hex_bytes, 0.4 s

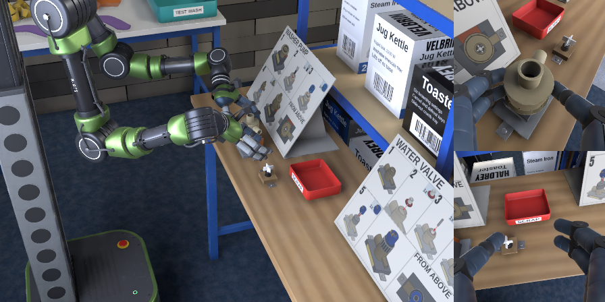R 86 877 1264, 77 62 18, 23 0 -97, 60, tips 0 -40 145, 12 38 146, -12 38 146. L 60 960 1505, 61 59 -52, -65 0 -76, 48, tips 0 31 144, 12 -33 147, -12 -33 146. Base. Camera 1904, -1 58 82, 100 1 0

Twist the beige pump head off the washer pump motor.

80080080080080080084580080080080080080080080080080C811805AF780A5D1BD7800800800800800800800800800800800800
